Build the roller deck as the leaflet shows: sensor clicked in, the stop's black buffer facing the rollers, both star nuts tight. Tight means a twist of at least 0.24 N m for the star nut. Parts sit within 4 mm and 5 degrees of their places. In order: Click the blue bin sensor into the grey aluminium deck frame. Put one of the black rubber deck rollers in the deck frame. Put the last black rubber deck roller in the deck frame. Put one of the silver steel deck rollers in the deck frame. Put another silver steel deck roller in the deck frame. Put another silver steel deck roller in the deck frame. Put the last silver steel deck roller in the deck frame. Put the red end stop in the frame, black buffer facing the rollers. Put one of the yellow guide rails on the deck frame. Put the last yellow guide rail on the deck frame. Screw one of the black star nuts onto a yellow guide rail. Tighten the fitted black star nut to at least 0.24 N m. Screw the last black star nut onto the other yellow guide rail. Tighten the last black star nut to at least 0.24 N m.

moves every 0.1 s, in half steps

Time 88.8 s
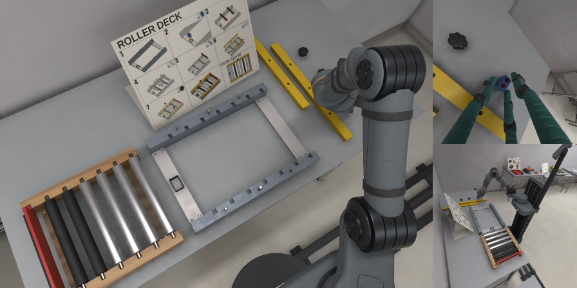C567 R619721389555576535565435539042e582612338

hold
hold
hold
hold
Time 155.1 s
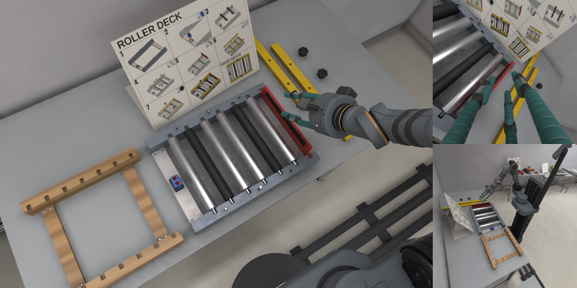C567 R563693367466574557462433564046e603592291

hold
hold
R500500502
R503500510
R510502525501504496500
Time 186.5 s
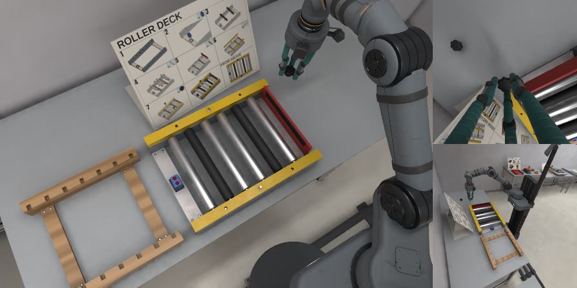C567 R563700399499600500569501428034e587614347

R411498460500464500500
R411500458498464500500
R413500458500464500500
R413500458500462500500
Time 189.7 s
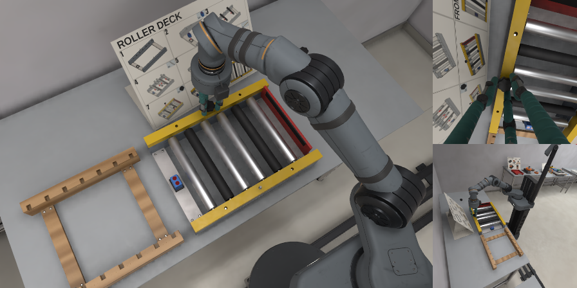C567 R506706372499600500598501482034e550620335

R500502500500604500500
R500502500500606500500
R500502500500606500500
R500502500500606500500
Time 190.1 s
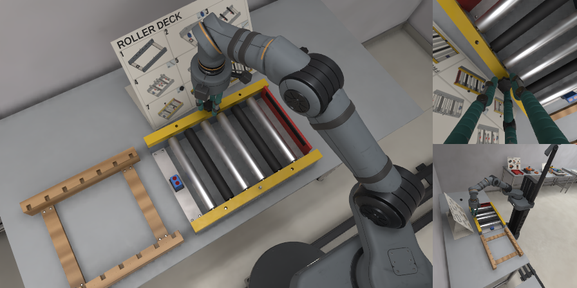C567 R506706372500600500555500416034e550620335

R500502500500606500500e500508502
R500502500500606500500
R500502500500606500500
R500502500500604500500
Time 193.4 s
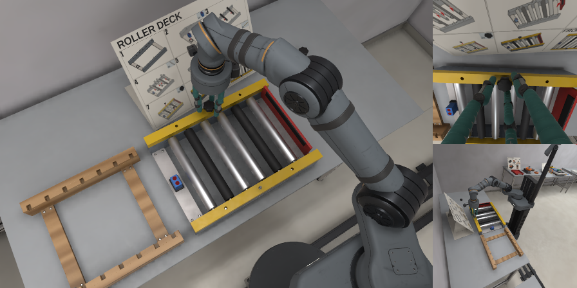C567 R506707372500600499515501599043e551622335

R500500500500392500500
R500500500500392500500
R500500500500392500500e502502500
R498498500500392500500
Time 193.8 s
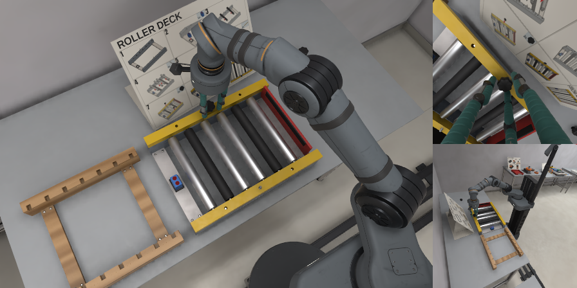C567 R506707371500600499437500578043e550622335

R500500502500392500500
R500500500500392500500
R500500500500394500500
R500500500500392500500
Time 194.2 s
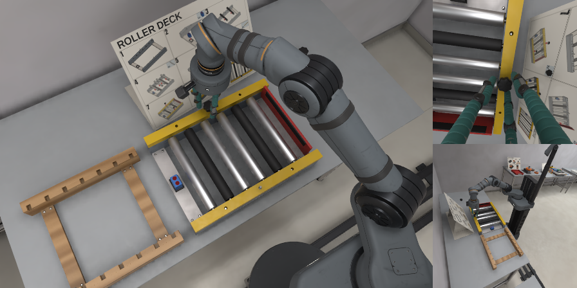C567 R506707372500600500400500506043e550621335

R500500500500392500500e504504499
R500500500500392500500
R500500500500392500500
R500500500500392500500
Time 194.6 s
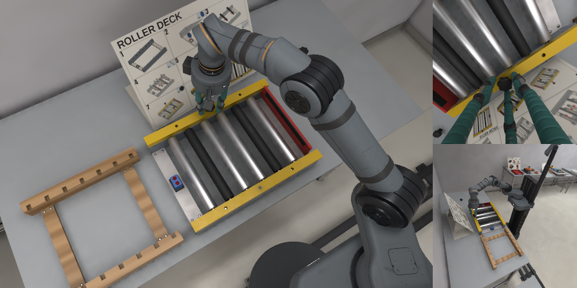C567 R506707372499600500428499430043e551621335

R500500500500394498500
R500500500500394498500
R498500500500392500500
R500500500500392500500
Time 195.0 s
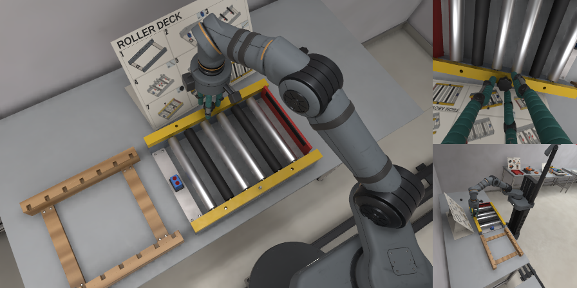C567 R505707372499600500503500400043e550620335

R502500500500392498500
R500500500500392498500e500506500
R500500498500392500500
R500500500500392500500
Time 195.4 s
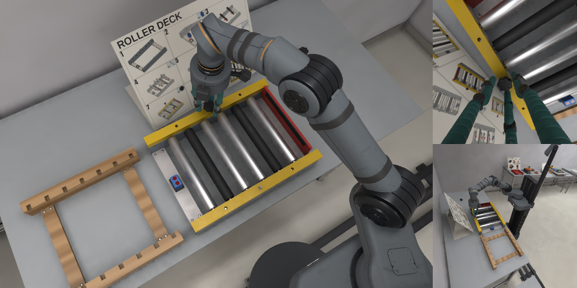C567 R506707372499600500575500434043e550620335

R500500500500392500500
R498502500500392500500
R500500502500408500460
R500500500500484500460
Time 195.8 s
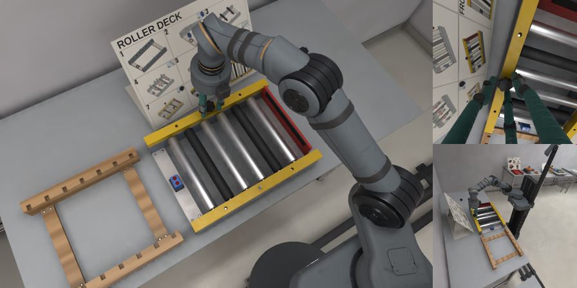C567 R506707372499600499600501507043e550620335

R500500500500566500460
R500500498500602500461e500506502
R500500500500608500500
R500500500500608500500
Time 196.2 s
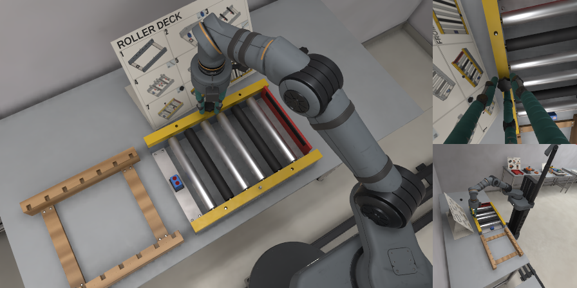C567 R506707372499600499584500446034e550621335

R500500500500608500500
R500500500500608500500
R500500500500610500500
R500500500500608500500e502508502
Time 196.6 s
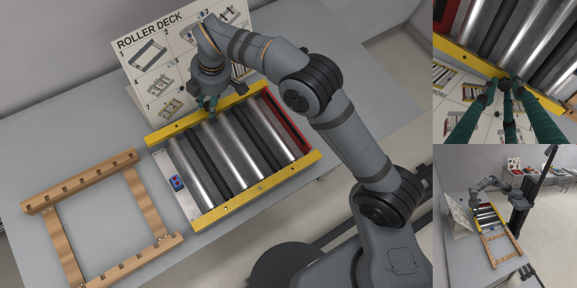C567 R506707372500600500516500401034e550620335

R500500500500608500500
R500500500500608500500
R500500500500608500500
R500500500500608500500
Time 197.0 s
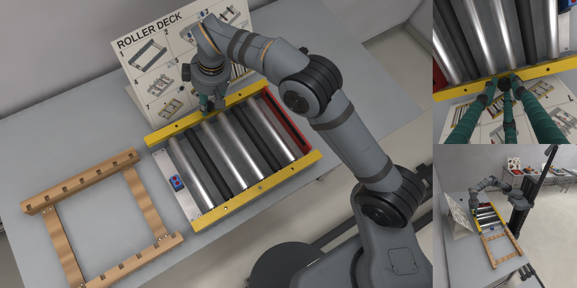C567 R506707372500600500438500421034e550621335

R500500500500608500500
R500500500500608500500
R500500500500608500500
R500500500500608500500e504504499
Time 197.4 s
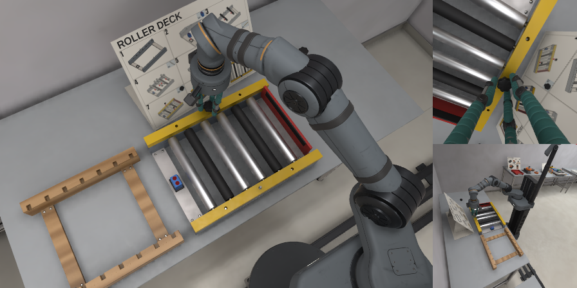C567 R506707372500600500400500493034e550621335

R500500500500606500500
R500500500500608500500
R500500500500608500500
R500500500500608500500
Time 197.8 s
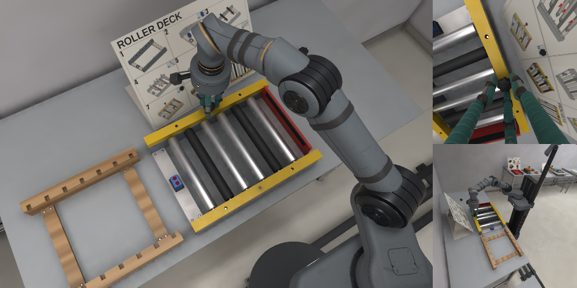C567 R506707372500600499427500569034e550622335

R500500500500608500500e506506499
R500500500500608500500
R500500500500608500500
R500500500502608500500
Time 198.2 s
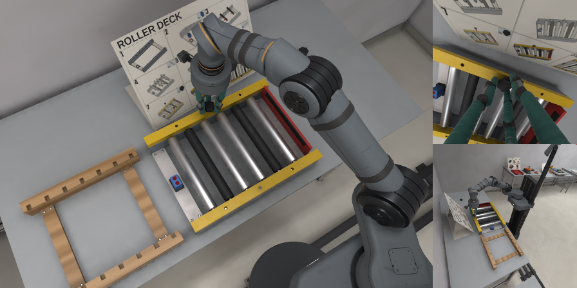C567 R506707372500600499501501600034e551622335

R500500500502608500500
R500500500500608500500
R500500500500600500500
R500500500500562500500e504504499
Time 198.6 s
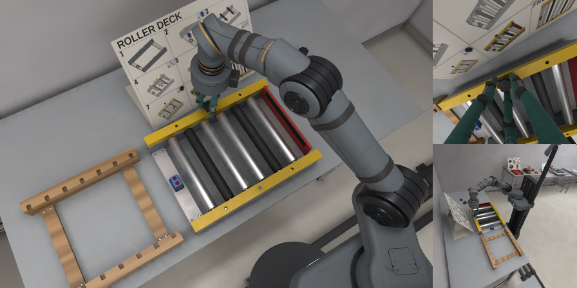C567 R506707372500600499573501568034e551622335

R500500500500522500500
hold
hold
R500500500500454500510
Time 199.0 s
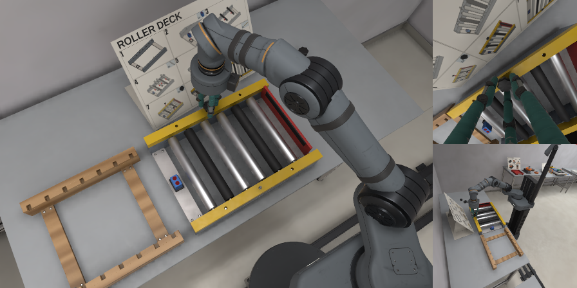C567 R506707372500600499579501561034e551623336

R500500500500408500509
R500500500500392500500
R500500500500392500500
R500500500500392500500
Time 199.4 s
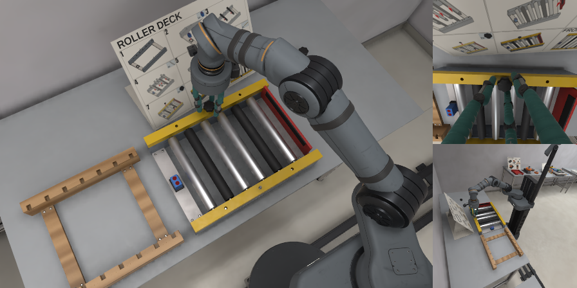C567 R506707372500600499516501599043e550622335

R500500500500390500500e502502500
R500498500500392500500
R500500500500392500500
R498500500500392500500
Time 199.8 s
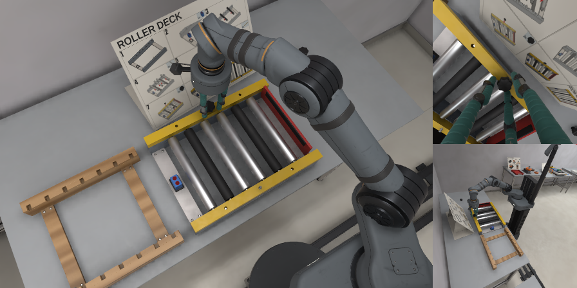C567 R506707372500600500437500578043e550622335

R500500500500392500500
R500500500500392500500
R500500500500392500500
R500500500500394500500e500504502
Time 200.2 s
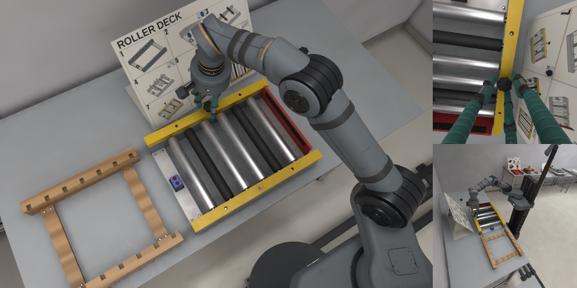C567 R506707372500600500400500505043e550621335

R500500500500394500500
R500500500500392500500
R500500500500392500500
R500500500500392498500
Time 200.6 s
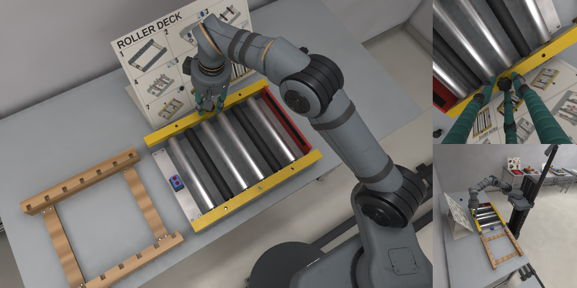C567 R506707372499600500428499430043e551621335

R500500500500392498500
R500500500500392500500
R500500500500394500500e502506502
R502500500500394500500
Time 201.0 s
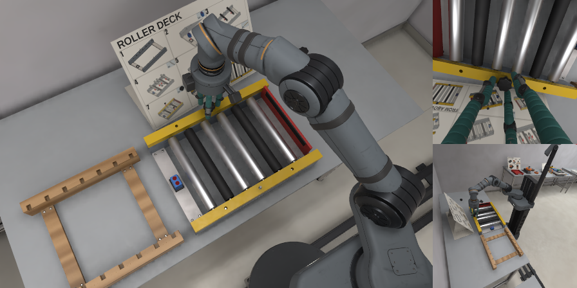C567 R506707372499600500503500400043e550621335

R500500500500392500500
R500500500500392498500
R500500500500392498500
R500500500500392500500
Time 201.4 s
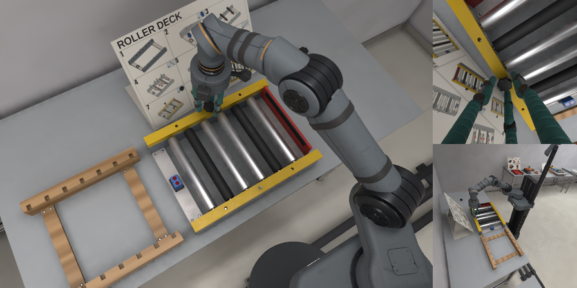C567 R506707372500600500576500435043e550620335

R500500500500392500500
R500500500500392500500
R500500500500408500460
R500500500500484500460e502506502
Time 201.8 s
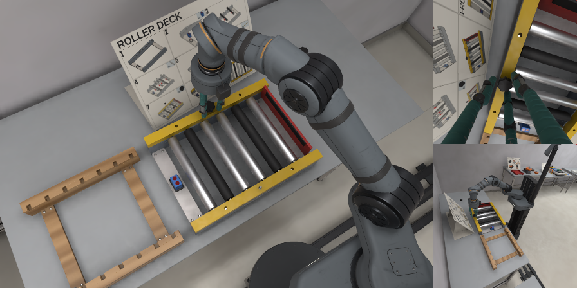C567 R506707372499600499600501507043e550620335

R500500500500566500460
R500500500500602500462
R500500500500608500500
R500500500500608500500
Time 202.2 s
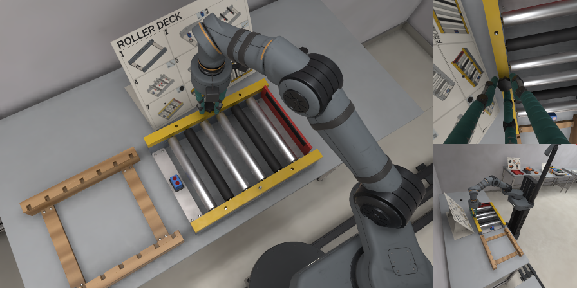C567 R506707372499600500584500446034e550620335

R500500500500608500500
R500500500500608500500
R500500500500608500500e500506502
R500500500500608500500
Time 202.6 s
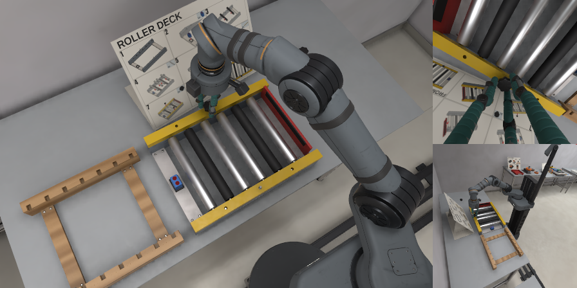C567 R506707372500600500517500402034e550621335

R500500500500608500500
R500500500500608500500
R500500500500608500500
R500500500500608500500e504506499
